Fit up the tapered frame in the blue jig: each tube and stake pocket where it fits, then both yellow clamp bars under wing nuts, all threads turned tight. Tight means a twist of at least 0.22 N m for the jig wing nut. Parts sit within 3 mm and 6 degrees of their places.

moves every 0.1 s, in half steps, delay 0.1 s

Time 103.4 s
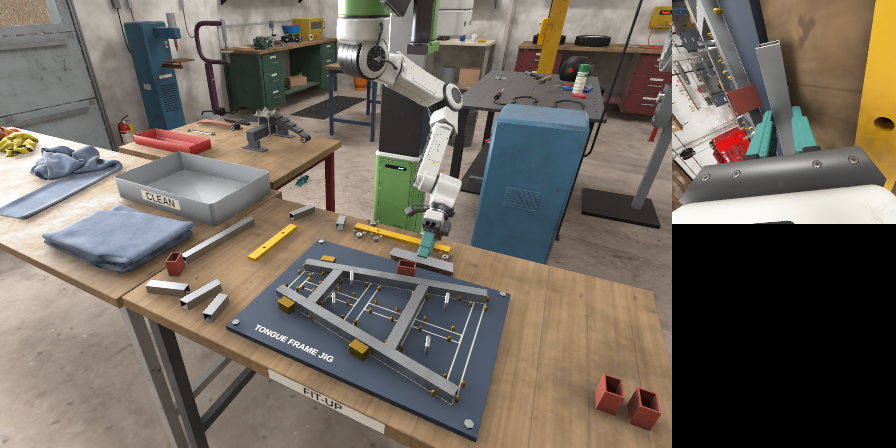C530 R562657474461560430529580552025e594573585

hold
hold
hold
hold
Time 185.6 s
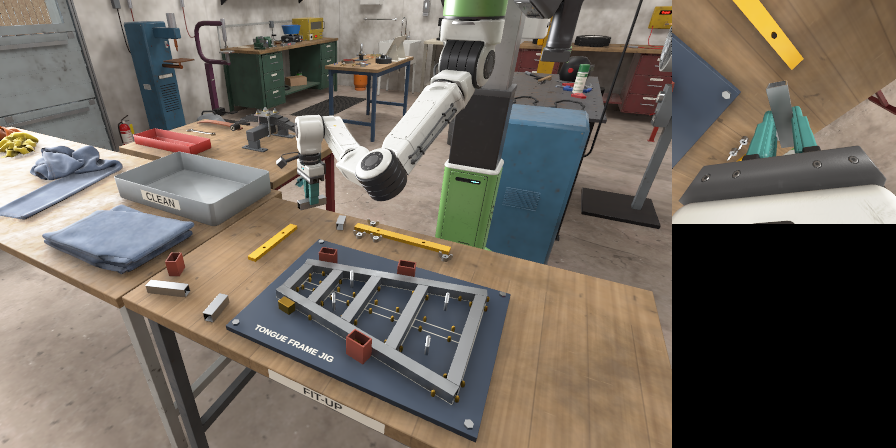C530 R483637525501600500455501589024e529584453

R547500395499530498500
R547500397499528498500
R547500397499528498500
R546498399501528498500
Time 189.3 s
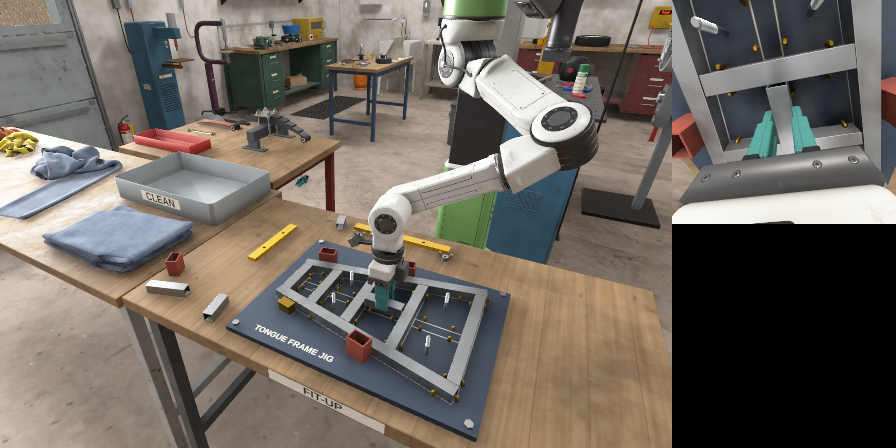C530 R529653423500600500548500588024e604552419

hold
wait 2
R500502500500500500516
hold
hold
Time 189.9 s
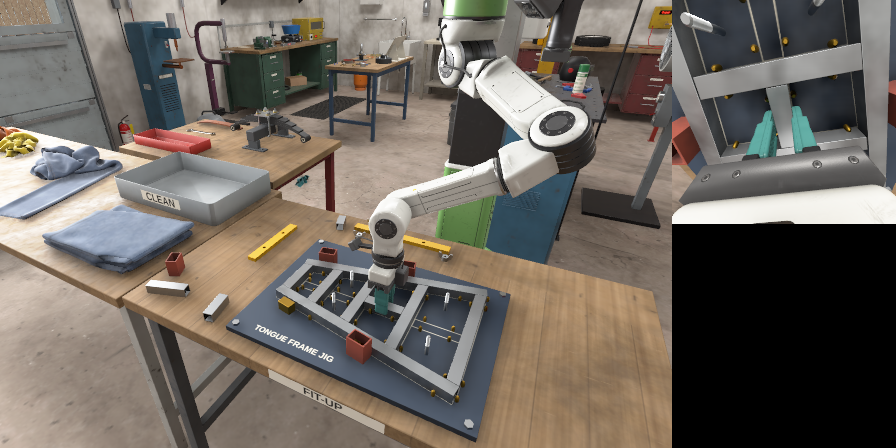C530 R529655423500600500548500588024e604554420

hold
hold
hold
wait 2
R502486501
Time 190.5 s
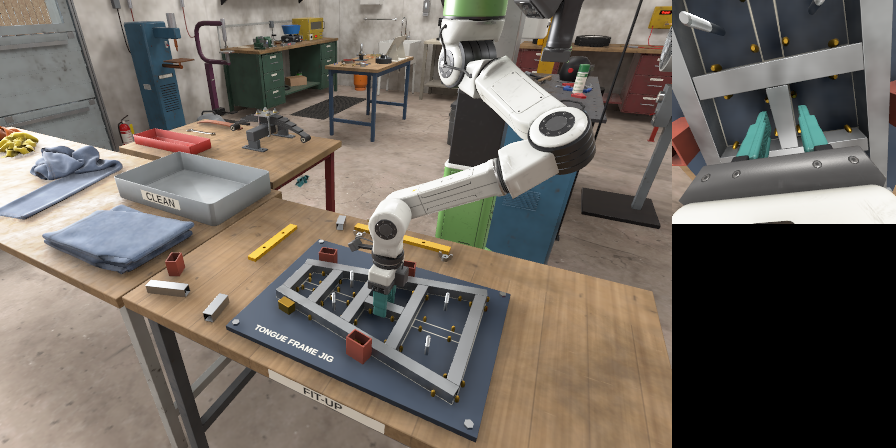C530 R529655423500600500548500588040e604554420

R501470502
R499446512500504500500
R494432527500510500500
R488436557500518500500
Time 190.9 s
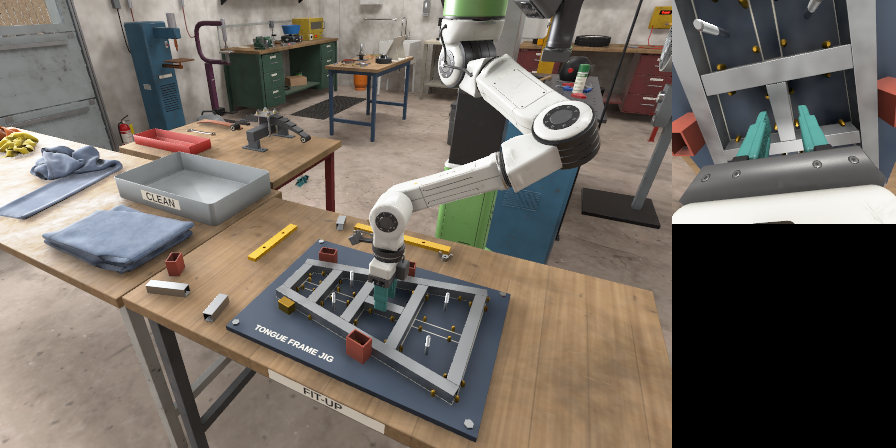C530 R529650424500600500549500587040e605550419

R483456587500528500500
R478476606500534500500
R478490610500536500500
R478498612500538500500
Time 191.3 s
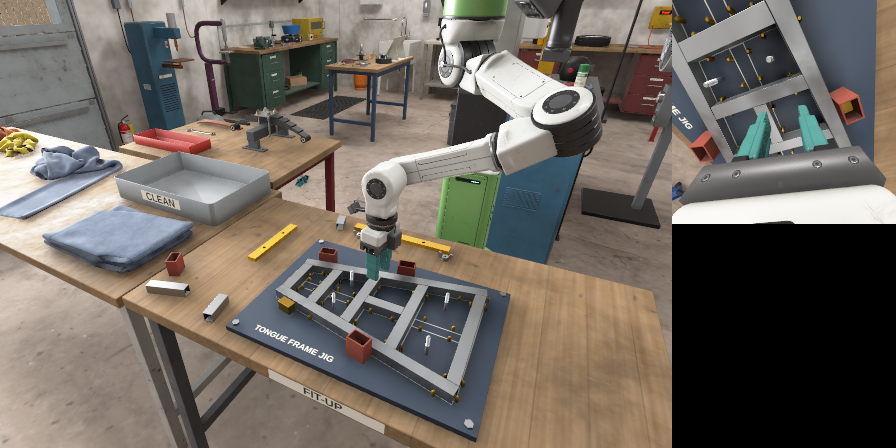C530 R526640439500600500564500577040e601545418

R478500610500538500500
R478500610500536500500
R478500610501536498500
R478500612502536499500
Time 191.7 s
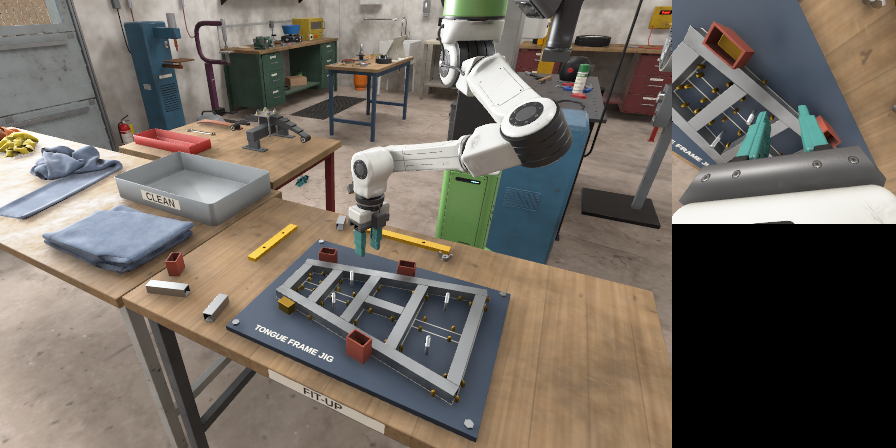C530 R521639462499600499582501557040e587550417

R478500612502536501500
R478500610500536500500
R478500610500536500500
R478500610500536500500
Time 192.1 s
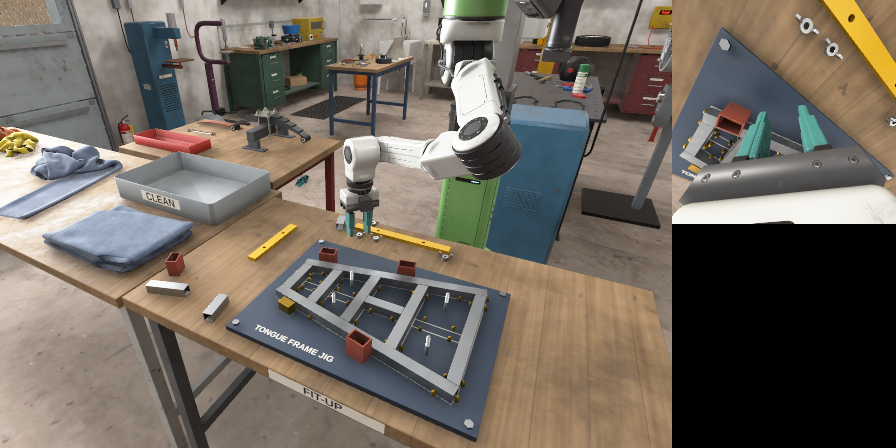C530 R516640485500600500594500534040e567557420

R478500610500536500500
R476500610500536500500
R478500610500536500500
R480506605500534500500
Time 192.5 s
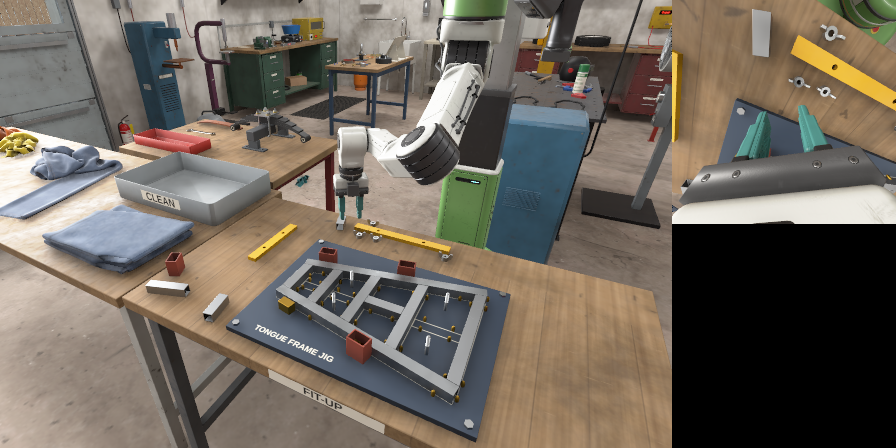C530 R512640505500600500599500512040e543563430

R480510596502532501500e422530573
R485518573502524501500
R490520549502516501500
R495518526500508500500
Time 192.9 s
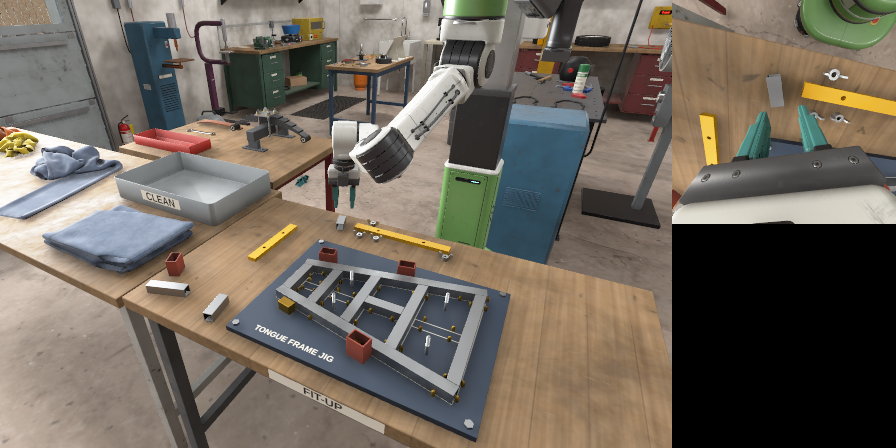C530 R508641526500600500599500488040e526569445

R497510510
hold
hold
hold
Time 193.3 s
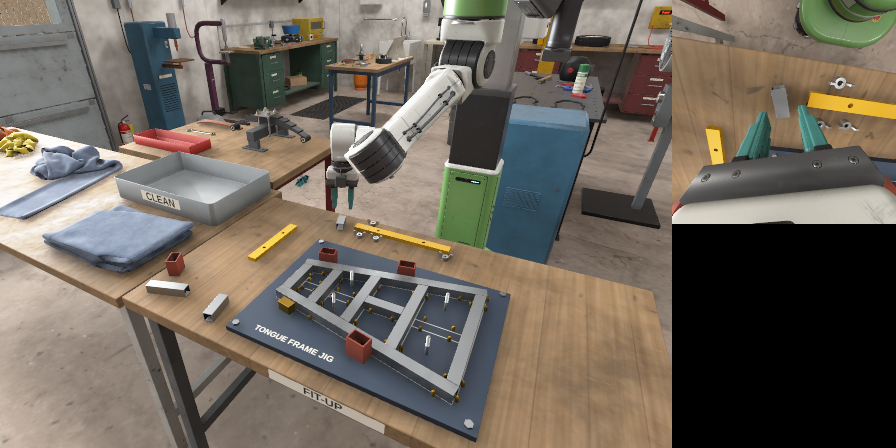C530 R507644531500600500599500483040e523571448

R498512501500502500500
R495526503
R493542502500504500500
R493552502
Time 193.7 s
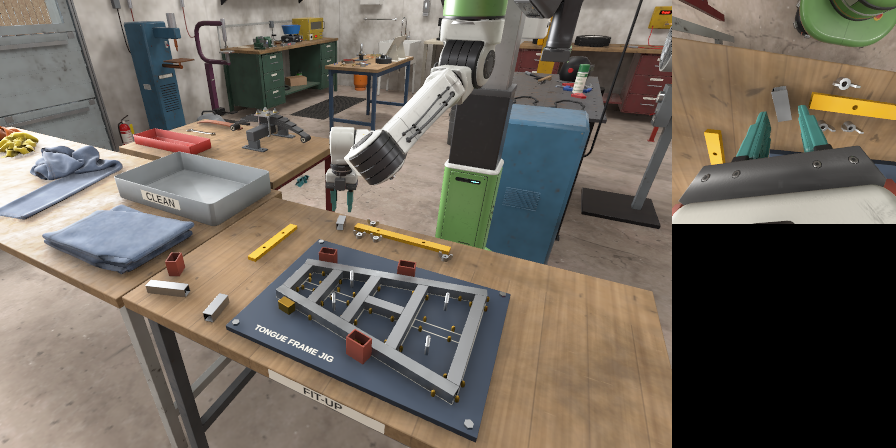C530 R506648531500600500598500482040e523572449

R498552501
R499542502
R502524501
R500510500
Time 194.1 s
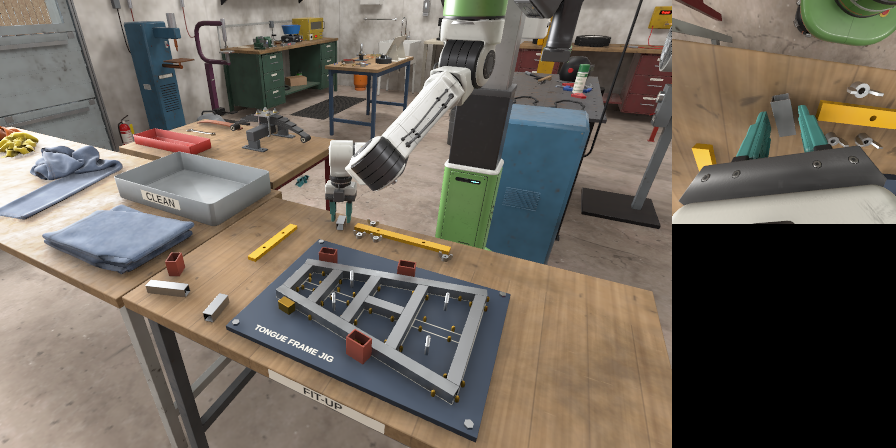C530 R506658531500600500598500481040e524576451

hold
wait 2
R500498500500502500460
hold
hold
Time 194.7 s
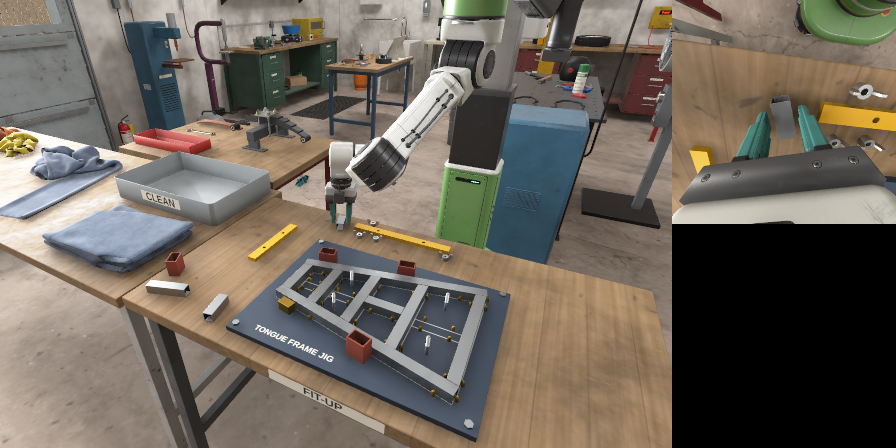C530 R506658531500600500598500481040e525576451

hold
hold
hold
R500494500
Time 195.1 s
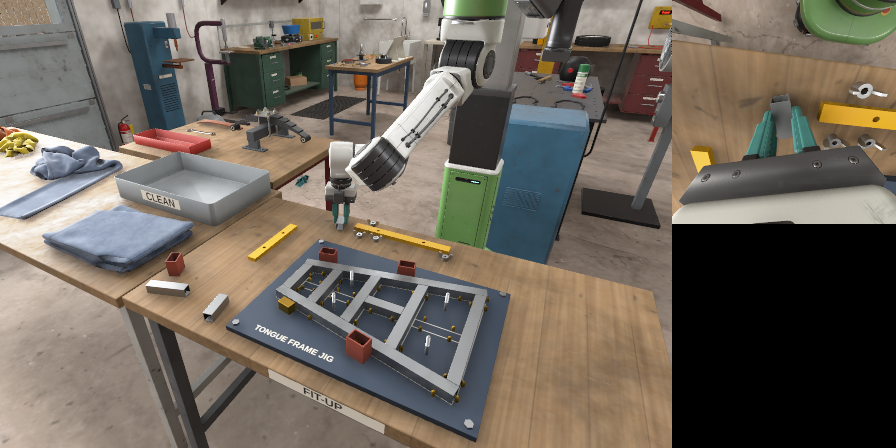C530 R506658531500600500598500480024e525576451

R500482500
R499458498500498500500
R498432491500496500500
R495418476500488500500
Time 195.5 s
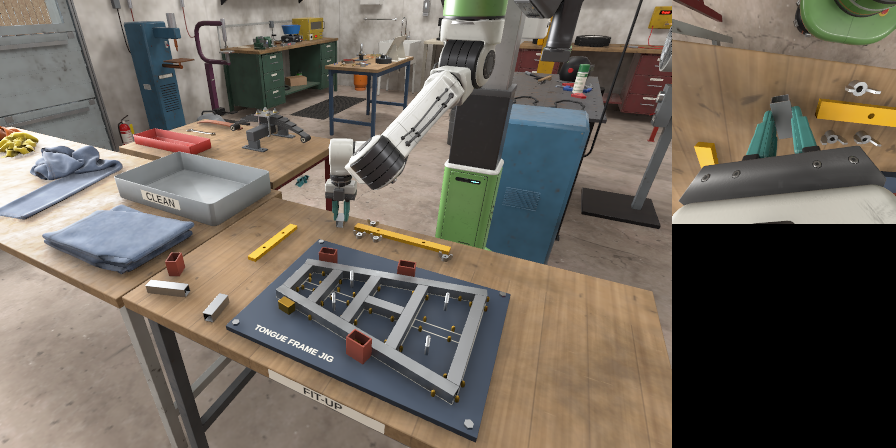C530 R506654531500600500598500480024e524574450

R488422449499478498500
R482440426499468498500
R479466415497464497500
R478486412497462497500e556484450
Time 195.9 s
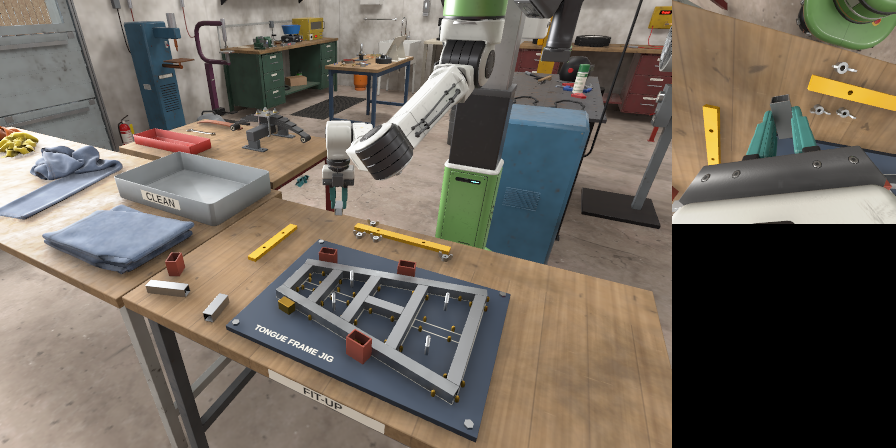C530 R503639521501600500600499495024e528565441

R478496410497462497500
R478498410497462497500
R478500412497462497500
R478500412497462497500
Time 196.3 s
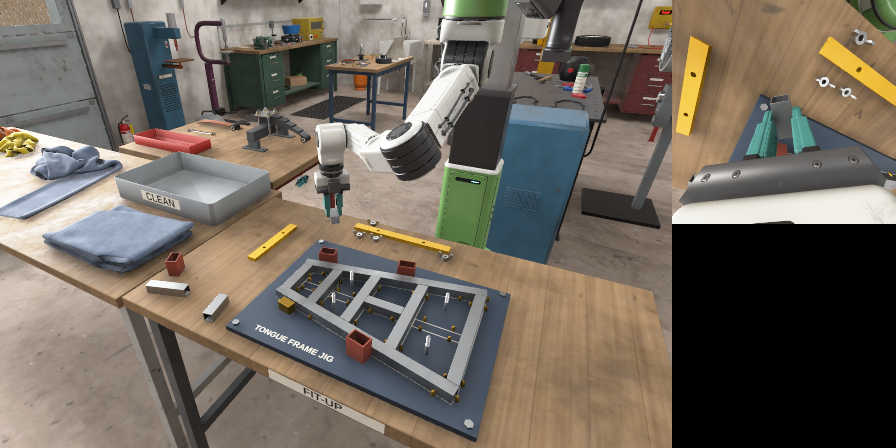C530 R499637503504600498598497522024e539562431

R478500410496462499500
R478498412494462498500
R480498413494462498500
R480498413494462498500
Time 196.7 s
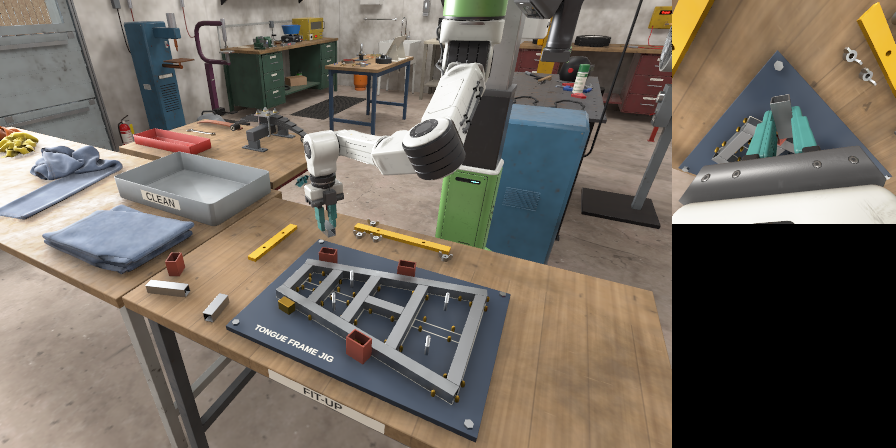C530 R494638485506600497588496548024e549559426

R478500410494462498500
R478500412494462498500
R478500412494464498500e523500492
R480506417494464498500
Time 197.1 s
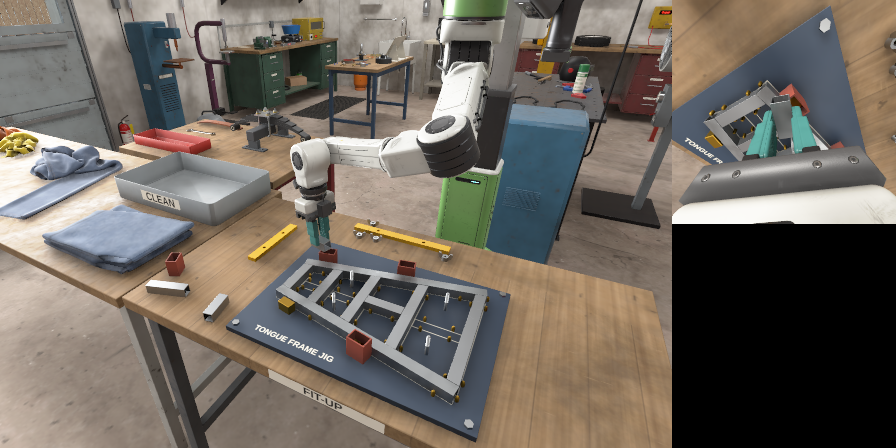C530 R490638466508600495571497570024e554557423

R481516422496466501500
R484524435496472501500
R489532453496480499500
R495530476498490499500
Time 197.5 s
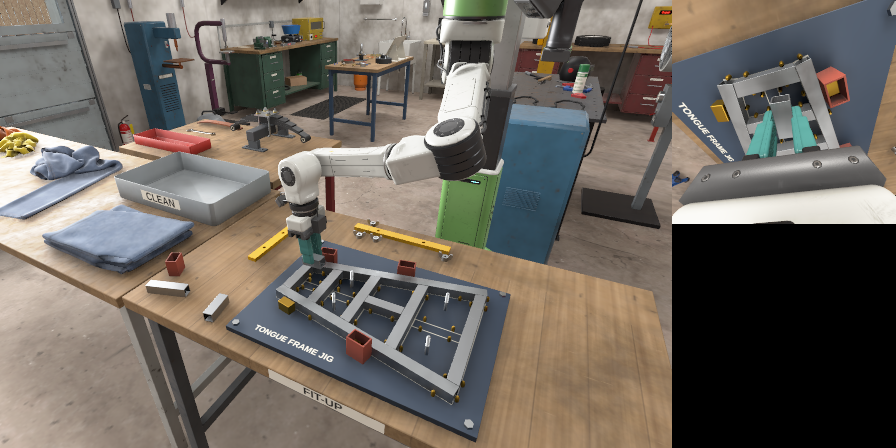C530 R486641450510599495553499585024e557558423

R498520491
hold
hold
R499500502
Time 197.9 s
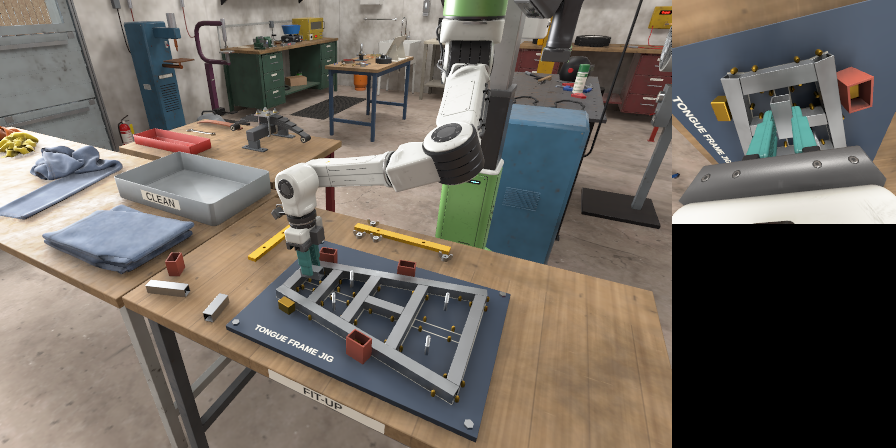C530 R485645447511599494549500587024e556561424

R499500502500498500500
hold
R500498500
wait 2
R500506500
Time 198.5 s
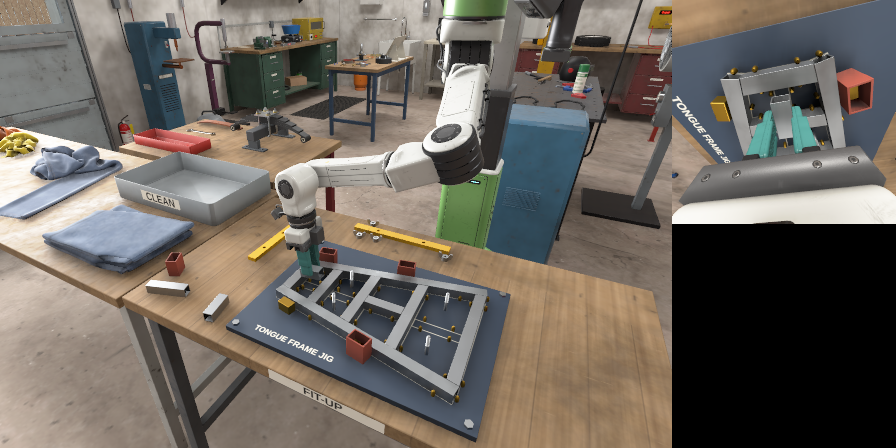C530 R485645447511599494548500588024e556561424

R499514502
R499516502498500499500
R498512501
R495508503
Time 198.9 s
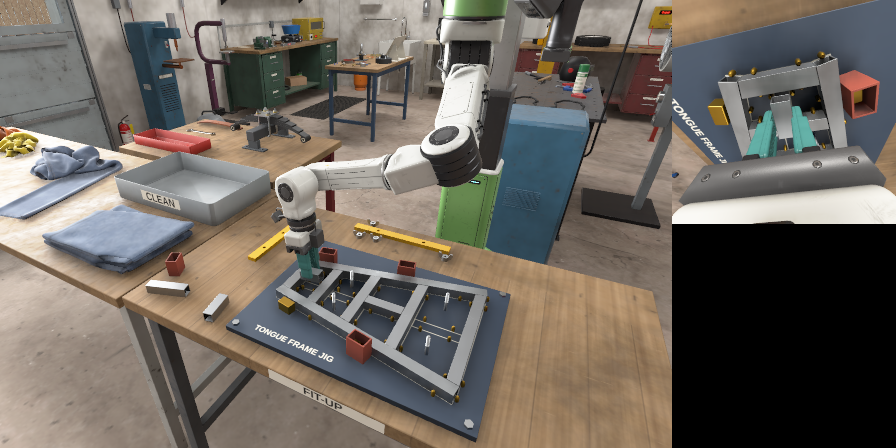C530 R485648447511599494548500588024e556562424

R494504505
R497504503503500505500
R500506500507500510500
R502514499508500515500
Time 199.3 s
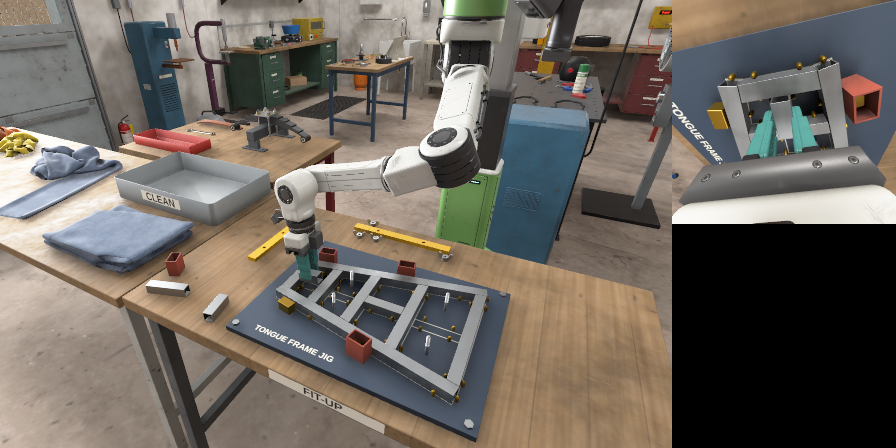C530 R484649447509599495548500588024e555563425

R505518497508500515500
R504522499505500510500
R501520498503500505500
R500514500
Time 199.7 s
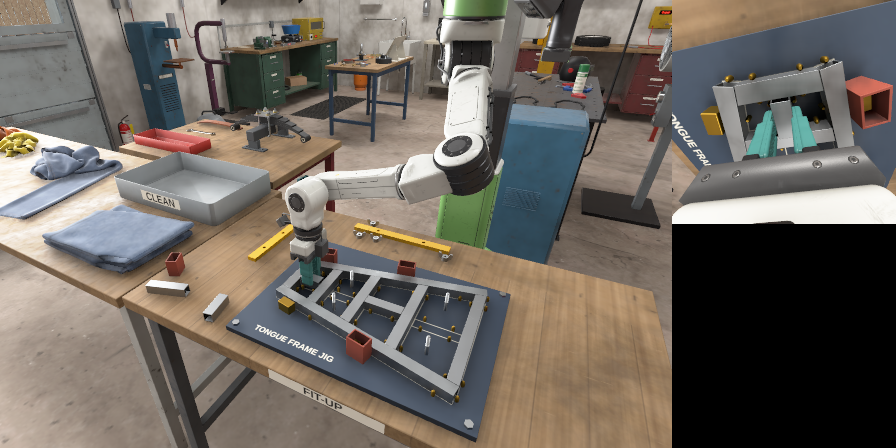C530 R485653447501600500548500588024e562566424

R500508500
hold
hold
R500502500500500500516
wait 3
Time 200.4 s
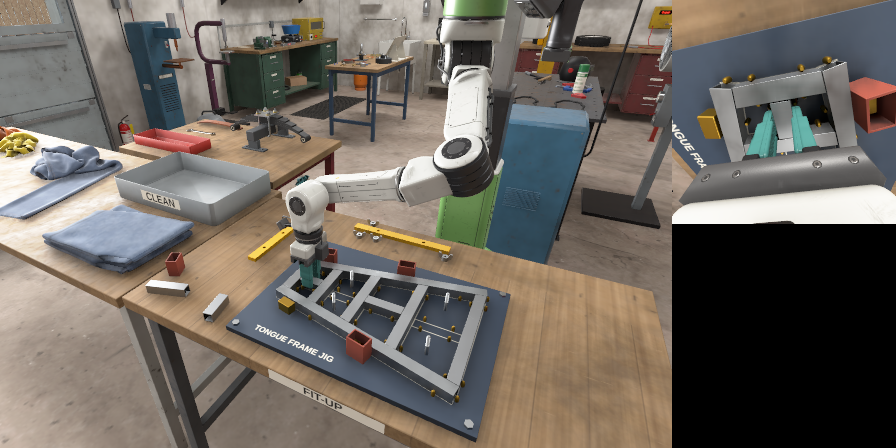C530 R485655447500600500548500588024e562567424

hold
hold
hold
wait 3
R499488502
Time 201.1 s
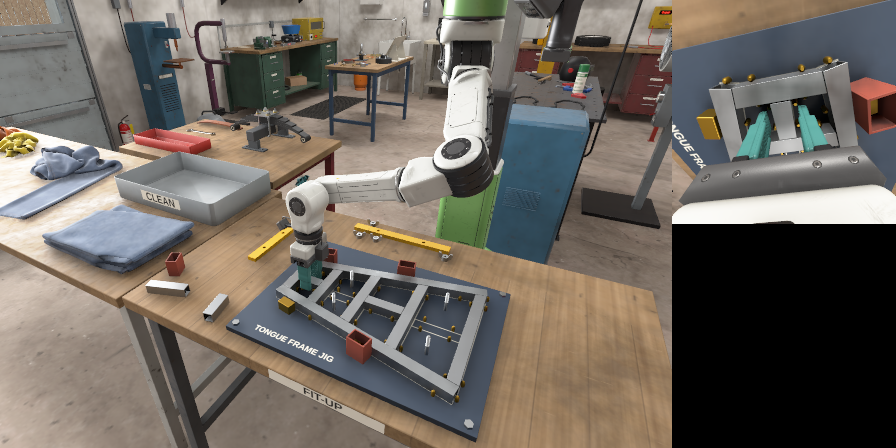C530 R485655447500600500548500588040e562568425

R499476502
R500454500
R501440498
R500434500
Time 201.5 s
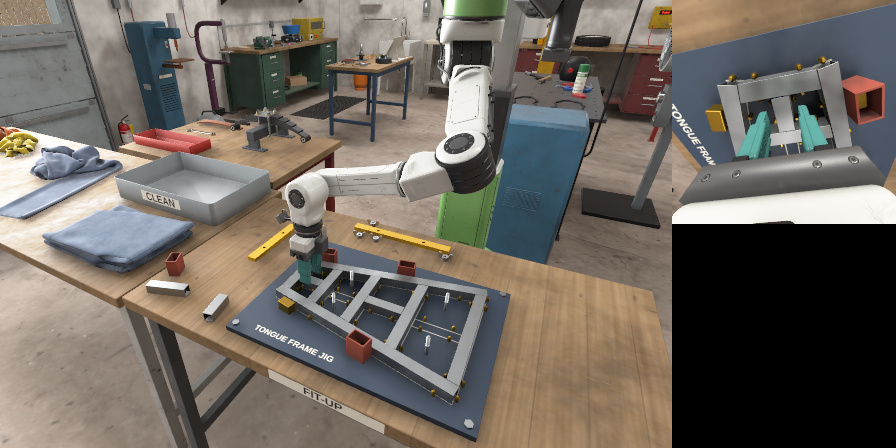C530 R485649447500600500548500588040e563565423

R502440501
R502456501
R500472500
hold
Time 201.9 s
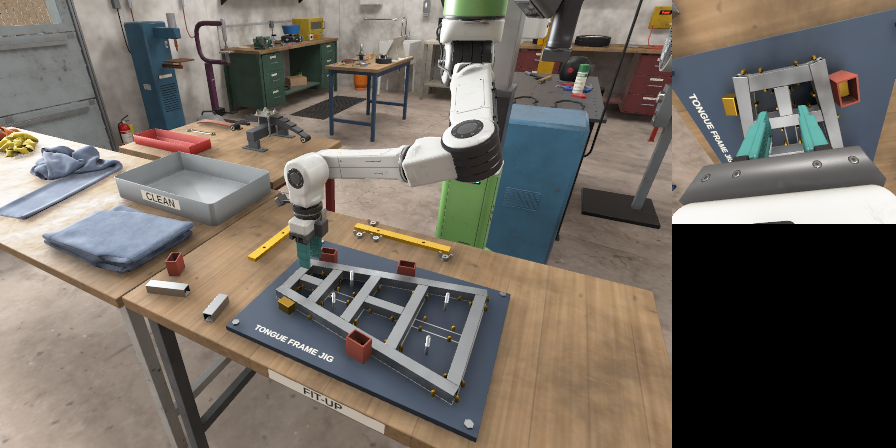C530 R485638447500600500548500588040e564558421

R500496500
hold
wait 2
B501497500
B502487500
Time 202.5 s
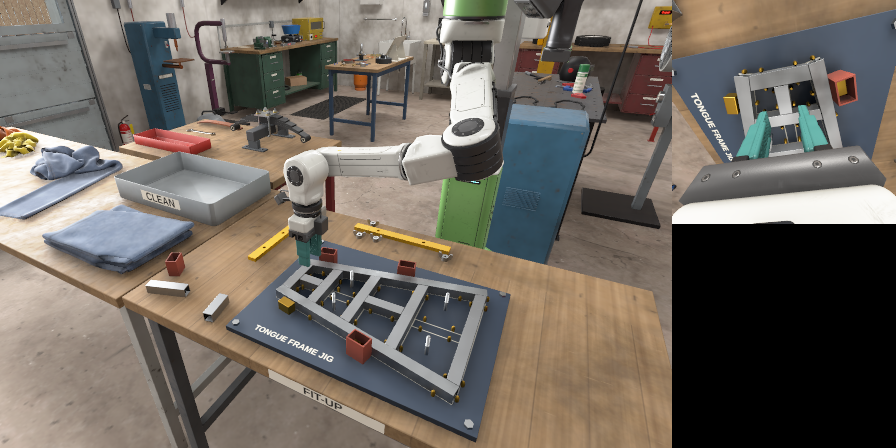C530 R485637447500600500548500588040e564557421

B504474500
B507462499
B509452499
B510444500
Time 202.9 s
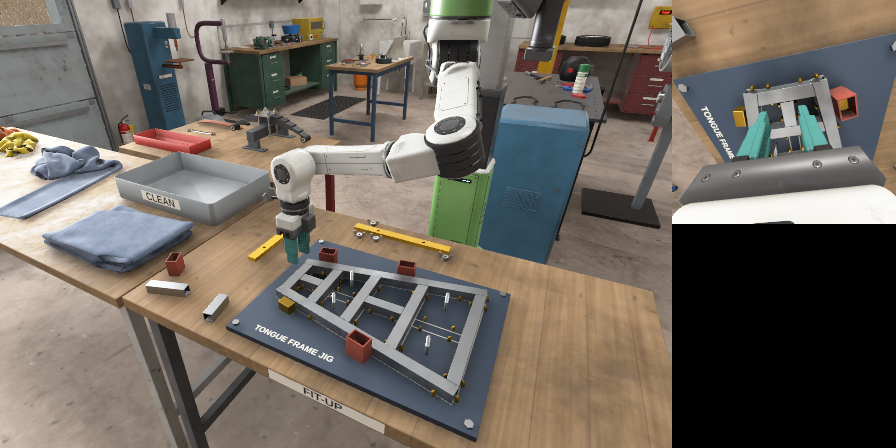C530 R478637450500600500548500588040e554557424

B511440500
B511440499
B510443499
R500498500 B509448499
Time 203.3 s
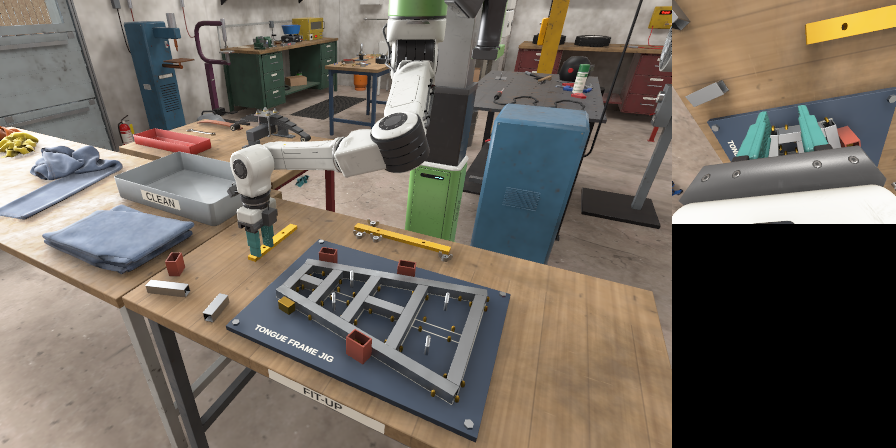C530 R450637459500600500549500587040e529557432

B508457499
B506469500
B503483500
hold
